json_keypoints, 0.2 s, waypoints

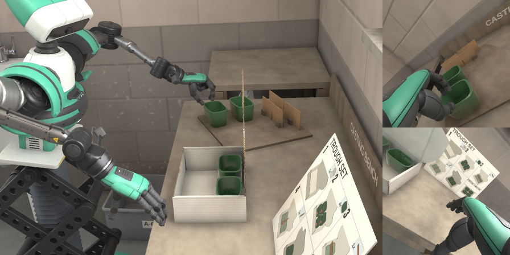R 385 -474 164, 0 0 -100, 100 0 0, 96, tips 15 -12 123, 21 106 124, 4 106 125, -13 107 122, -28 104 102. L 491 336 112, 31 13 -94, -86 -38 -33, 23, tips 15 -28 124, 23 -66 125, 6 -65 125, -10 -40 66, -22 -40 59. Base. Camera 634 -1414 832, -11 90 -43, 99 9 -6
{"right": {"points": [384.7, -474.4, 283.7, 326.6, -474.4, 163.7, 442.6, -474.3, 163.6], "thumb": [15.0, -12.0, 123.1], "index": [21.1, 105.6, 124.2], "middle": [4.0, 106.3, 125.3], "ring": [-12.5, 106.7, 121.6], "little": [-28.1, 104.4, 102.2]}, "left": {"points": [454.5, 320.5, 224.8, 472.8, 328.3, 104.6, 509.5, 344.7, 118.8], "thumb": [15.3, -27.7, 124.1], "index": [23.3, -65.6, 125.2], "middle": [6.2, -65.0, 124.8], "ring": [-10.1, -40.3, 66.3], "little": [-21.7, -39.5, 59.5]}, "base": [0.0, 0.0, 0.000]}

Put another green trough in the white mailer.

{"right": {"points": [384.6, -474.5, 283.6, 326.6, -474.6, 163.6, 442.6, -474.4, 163.6]}, "left": {"points": [453.7, 320.5, 217.1, 472.0, 328.3, 96.9, 509.0, 344.5, 111.1], "thumb": [15.4, -27.8, 124.1], "index": [23.3, -65.7, 125.2], "middle": [7.0, -65.0, 124.7], "ring": [-10.2, -40.2, 65.6], "little": [-21.8, -39.7, 58.9]}}
